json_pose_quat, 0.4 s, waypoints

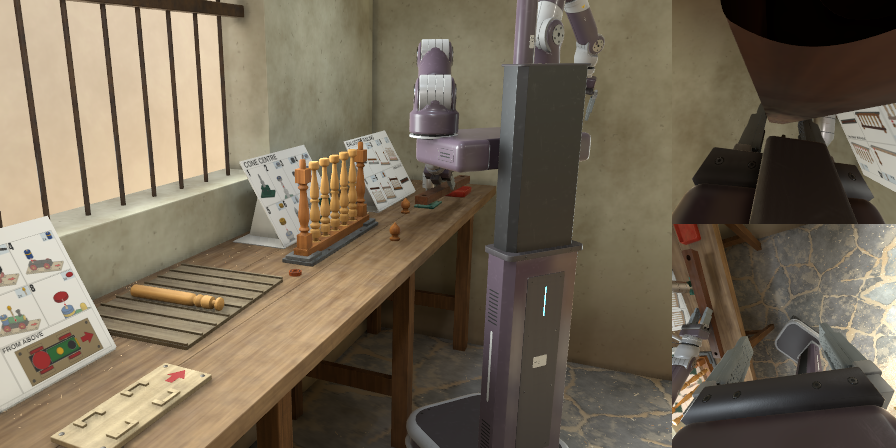R 176 -405 1212, 27 -1 -96, -71 -68 -19, 94. L 526 -167 933, 46 -61 -64, 80 60 0, 46. Base. Camera -1346 1088 1378, 89 -38 -26, -40 -92 -1
{"right": {"position": [0.176, -0.405, 1.212], "rotation": [0.049, -0.908, 0.398, -0.125], "gripper": 0.094}, "left": {"position": [0.526, -0.167, 0.933], "rotation": [0.379, 0.407, 0.809, -0.189], "gripper": 0.046}, "base": [0.000, 0.000, 0.000]}

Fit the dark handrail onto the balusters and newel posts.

{"left": {"position": [0.445, -0.087, 1.051], "rotation": [0.363, 0.466, 0.777, -0.217], "gripper": 0.036}}
